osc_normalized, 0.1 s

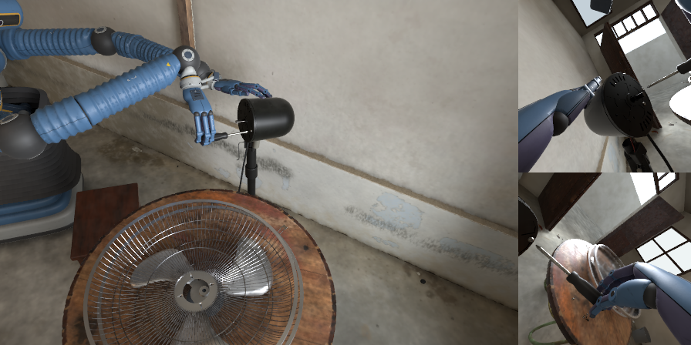R 878 -625 864, -9 -25 -96, 18 -96 23, 20, tips 14 28 144, 25 63 143, 7 63 144, -10 52 137. L 1050 -468 807, 31 -66 -68, -67 36 -65, 18, tips 62 -120 84, 33 -153 119, -17 -153 126, -23 -142 126. Camera 765 -1476 1616, 23 65 -73, 96 -29 5

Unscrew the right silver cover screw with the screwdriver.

[0.005, -0.001, -0.009, 0.335, 0.031, -0.031, 0.92, 0.000, 0.000, 0.000, 0.000, 0.000, 0.000, 0.000, 0.000, 0.000, 0.000, 0.000, 0.000, 0.003, 0.004, -0.001, 0.000, 0.000, 0.000, 0.95, 0.000, 0.000, 0.000, 0.000, 0.000, 0.000, 0.000, 0.000, 0.000, 0.000, 0.000, 0.000]
